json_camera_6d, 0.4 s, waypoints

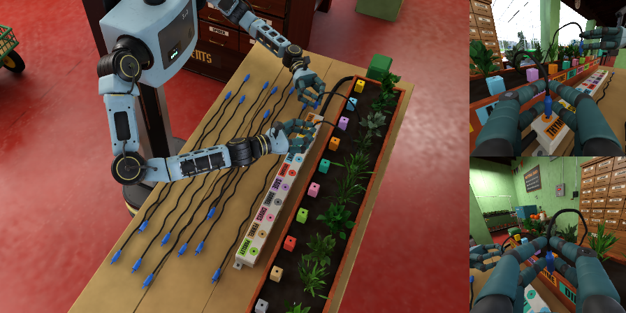R 218 -74 1288, 93 -28 26, 37 79 -48, 2, tips 19 -8 132, 19 10 132, -19 16 130, -19 -8 131. L 278 -196 1491, 30 79 -54, -95 24 -17, 2, tips 18 8 132, 19 -10 132, -19 -11 130, -19 13 130. Base. Camera 1202, 0 -59 -81
{"right": {"position": [0.218, -0.074, 1.288], "rotation": [0.070, -0.542, -0.838, 0.369, 0.794, -0.483], "gripper": 0.002, "thumb": [0.019, -0.008, 0.132], "index": [0.019, 0.010, 0.132], "middle": [-0.019, 0.016, 0.130], "ring": [-0.019, -0.008, 0.131]}, "left": {"position": [0.278, -0.196, 1.491], "rotation": [0.005, -0.569, -0.822, -0.955, 0.242, -0.173], "gripper": 0.002, "thumb": [0.018, 0.008, 0.132], "index": [0.019, -0.010, 0.132], "middle": [-0.019, -0.011, 0.130], "ring": [-0.019, 0.013, 0.130]}, "base": [0.000, 0.000, 0.000]}

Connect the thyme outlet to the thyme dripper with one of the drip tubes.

{"right": {"position": [0.295, -0.089, 1.315], "rotation": [0.008, -0.525, -0.851, 0.334, 0.804, -0.493], "gripper": 0.000, "thumb": [0.019, 0.008, 0.124], "index": [0.019, -0.013, 0.120], "middle": [-0.019, -0.002, 0.123], "ring": [-0.019, 0.011, 0.121]}, "left": {"position": [0.286, -0.170, 1.486], "rotation": [-0.055, -0.597, -0.800, -0.944, 0.293, -0.154], "gripper": 0.000, "thumb": [0.018, -0.008, 0.125], "index": [0.019, 0.013, 0.121], "middle": [-0.019, 0.005, 0.122], "ring": [-0.019, -0.003, 0.123]}, "base": [0.000, 0.000, 0.000]}
